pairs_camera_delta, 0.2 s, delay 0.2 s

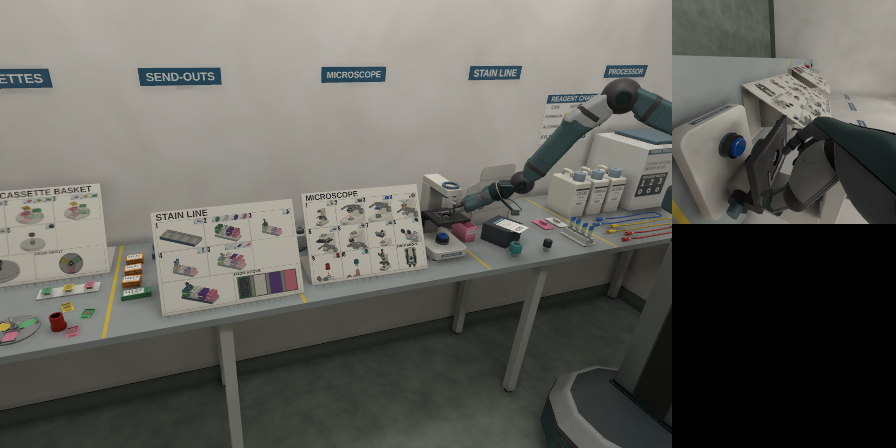R 447 -46 1568, -30 30 91, -93 13 -35, 40, tips 15 9 124, 15 84 125, 7 44 74. Base. Camera 796, 3 -90 -43

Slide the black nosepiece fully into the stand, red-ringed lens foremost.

position x=+20 y=+12 z=-53 rotation rx=+0.1 ry=-3.4 rz=-1.5 thumb thumb_x=+0 thumb_y=+0 thumb_z=+0 index index_x=+0 index_y=+1 index_z=+0 middle middle_x=+0 middle_y=+0 middle_z=+0 | base forward=+0 left=+0 turn_left=+0.0
